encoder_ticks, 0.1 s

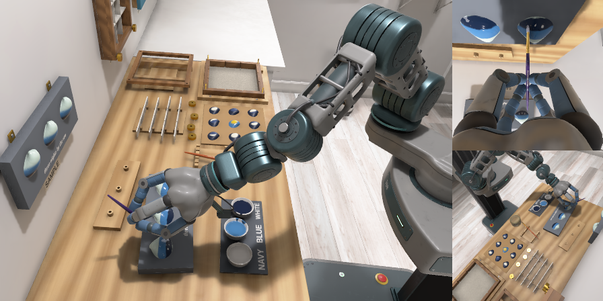R joints 46 -88 45 93 27 -6 -21, 719 179 110, 80 12 -59, 29 77 56, 12, tips 0 -15 157, 15 0 157, 0 16 157, -15 0 157. Torso joints 574. Base. Camera 563 620 670, 1 -77 -64, -99 -7 8
2566,1042,2560,3102,2356,1983,1805,12,0,-15,157,15,0,157,0,16,157,-15,0,157,574,0,0,2048

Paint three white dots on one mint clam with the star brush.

2565,1042,2561,3103,2357,1982,1806,0,0,-11,155,8,-2,154,-1,10,155,-10,-2,155,574,0,0,2048
